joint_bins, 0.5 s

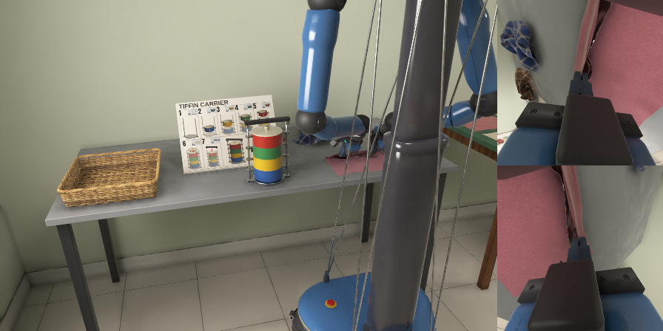R joints -35 -29 103 -32 -45 -37, 343 -131 39, 63 -1 -78, 78 -1 63, 2. L joints -59 -16 95 -37 -62 -18, 345 8 40, 63 0 -78, -78 0 -63, 2. Torso joints 806. Base. Camera -1108 702 715, 89 -17 -42, -21 -98 -4

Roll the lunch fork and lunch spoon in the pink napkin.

128 127 131 129 127 127 52 128 127 130 129 127 127 60 128 128 128 128
